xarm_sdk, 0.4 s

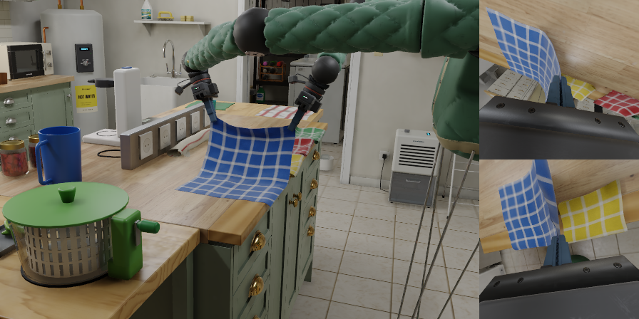R 589 -158 1071, 43 18 -89, 0 -98 -20, 2. L 865 -160 1075, -42 18 -89, 0 -98 -20, 2. Base. Camera 264 1320 1400, 31 -91 -28, -94 -33 2
right.set_servo_cartesian([588.5, -157.7, 1071.3, -167.5, -24.6, -5.5])
right.set_gripper_position(14)
left.set_servo_cartesian([864.5, -159.6, 1074.9, -167.6, 24.5, 4.9])
left.set_gripper_position(14)
base.move(0.0, 0.0, 0.0)

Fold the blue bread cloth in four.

right.set_servo_cartesian([587.8, -193.2, 1049.1, -166.9, -24.5, -6.2])
right.set_gripper_position(0)
left.set_servo_cartesian([863.6, -195.0, 1052.8, -166.7, 24.4, 4.8])
left.set_gripper_position(0)
base.move(0.0, 0.2, 0.1)
